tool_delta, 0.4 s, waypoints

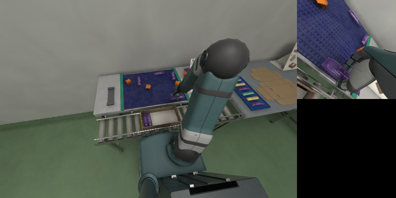R 241 682 486, 18 97 -15, -7 17 98, 29, tips 16 24 124, 21 68 125, 4 68 126. Base. Head -7 56. Camera 1610, 0 83 56, 100 0 0

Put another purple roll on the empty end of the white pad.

R523435501520465419485t501516496i500491498m500493498 B500500500
